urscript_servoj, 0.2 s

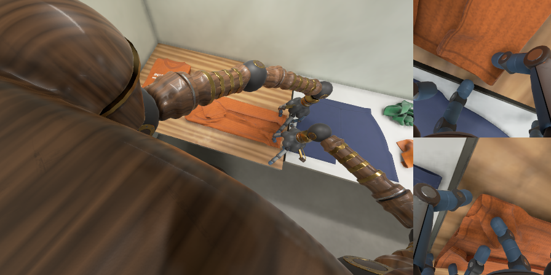R joints 57 66 -115 111 59 -69 -29, 559 -180 824, 4 14 -99, -4 99 14, 46, tips 0 -33 179, 146 0 157, 0 33 179, -146 0 158. L joints -9 68 -93 40 77 -76 -37, 749 -122 823, -5 7 -100, -3 100 7, 45, tips 0 33 179, 146 0 158, 0 -32 179, -146 0 158. Torso joints 440. Base. Head 38 70. Camera 81 30 1657, 26 21 -94, 61 -79 0
servoj([0.9891, 1.1547, -2.0155, 1.9352, 1.0289, -1.2005, -0.5100]) # right
rq_move(195) # right
set_thumb([0.000, -0.033, 0.179]) # right
set_index([0.146, 0.000, 0.157]) # right
set_middle([0.000, 0.033, 0.179]) # right
set_ring([-0.146, 0.000, 0.158]) # right
servoj([-0.1508, 1.1858, -1.6179, 0.6958, 1.3467, -1.3305, -0.6422]) # left
rq_move(196) # left
set_thumb([0.000, 0.033, 0.179]) # left
set_index([0.146, 0.000, 0.158]) # left
set_middle([0.000, -0.032, 0.179]) # left
set_ring([-0.146, 0.000, 0.158]) # left
set_torso([0.440])
set_base([0.000, 0.000, 0.0000])
set_head([0.6555, 1.2270])

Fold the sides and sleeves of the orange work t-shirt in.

servoj([0.9903, 1.1499, -2.0207, 1.9282, 1.0231, -1.1952, -0.5127]) # right
set_thumb([0.000, -0.032, 0.179]) # right
set_index([0.146, 0.000, 0.158]) # right
set_middle([0.000, 0.032, 0.179]) # right
servoj([-0.1568, 1.1817, -1.6162, 0.6845, 1.3441, -1.3243, -0.6471]) # left
set_thumb([0.000, 0.032, 0.179]) # left
set_ring([-0.145, 0.000, 0.158]) # left
set_base([0.000, 0.000, -0.0002])
